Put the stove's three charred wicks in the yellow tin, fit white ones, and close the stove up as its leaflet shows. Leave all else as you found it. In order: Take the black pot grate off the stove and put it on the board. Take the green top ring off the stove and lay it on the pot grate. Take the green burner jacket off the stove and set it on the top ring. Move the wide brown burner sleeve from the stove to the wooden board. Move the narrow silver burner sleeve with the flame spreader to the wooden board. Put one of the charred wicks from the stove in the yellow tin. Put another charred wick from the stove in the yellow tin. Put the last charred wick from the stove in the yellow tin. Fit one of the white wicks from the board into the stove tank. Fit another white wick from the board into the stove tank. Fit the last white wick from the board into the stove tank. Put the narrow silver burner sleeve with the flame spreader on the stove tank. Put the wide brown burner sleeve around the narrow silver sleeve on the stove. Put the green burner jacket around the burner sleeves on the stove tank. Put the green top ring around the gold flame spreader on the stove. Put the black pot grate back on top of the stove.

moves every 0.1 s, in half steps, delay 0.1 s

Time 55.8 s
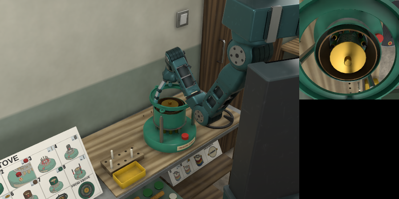C533 R523692554500600499502499400148t500404645i579546649m420546648e552675495

R594490553500516500500
R595496551500516500500
R595500551501516498500
R594504550501518498500
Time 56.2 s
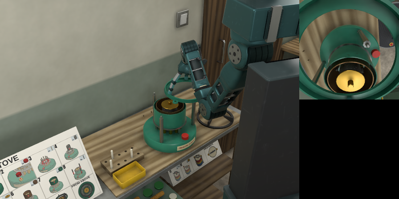C533 R541690564500600499492499400148t500404645i579546649m420546648e557674500

R592508552501518498500
R592516549500516500500
R589530550502516501500
R584544547503516499500
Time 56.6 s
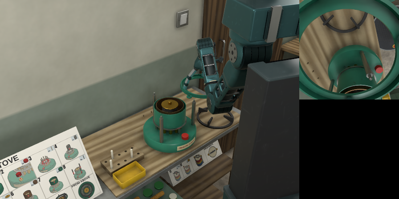C533 R561692575500600498479498402148t500404645i579546649m420546648e565672505

R572562539501516498500
R558576531501516498500
R542588523501516498500
R528598515501516498500
